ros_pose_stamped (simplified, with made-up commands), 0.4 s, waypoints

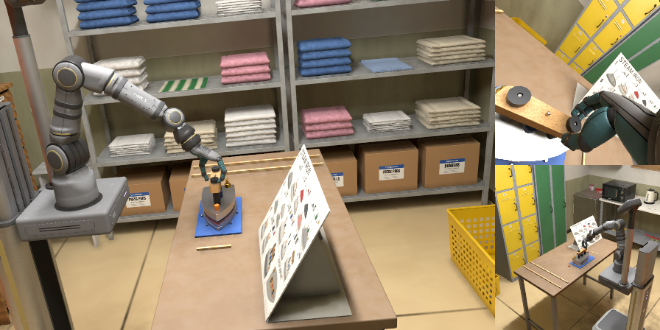R 501 -38 152, -2 0 -100, 95 -32 -2, 31, tips 13 18 104, 20 61 105, 6 61 106. Base. Camera 641 -1437 728, -2 93 -36, 100 -1 -9
pose: {position: {x: 0.5012, y: -0.0379, z: 0.1523}, orientation: {x: -0.813, y: -0.583, z: 0.007, w: 0.006}}
gripper: {position: 0.0313}
thumb: {thumb_x: 0.0131, thumb_y: 0.0175, thumb_z: 0.1042}
index: {index_x: 0.0202, index_y: 0.0613, index_z: 0.1052}
middle: {middle_x: 0.0055, middle_y: 0.0615, middle_z: 0.1055}
base: {forward: 0.0000, left: 0.0000, turn_left: 0.000}

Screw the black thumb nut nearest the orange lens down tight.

pose: {position: {x: 0.5040, y: -0.0391, z: 0.1528}, orientation: {x: -0.539, y: -0.842, z: 0.002, w: 0.003}}
gripper: {position: 0.0310}
thumb: {thumb_x: 0.0131, thumb_y: 0.0176, thumb_z: 0.1042}
index: {index_x: 0.0200, index_y: 0.0620, index_z: 0.1057}
middle: {middle_x: 0.0056, middle_y: 0.0611, middle_z: 0.1054}
base: {forward: 0.0001, left: 0.0004, turn_left: 0.000}
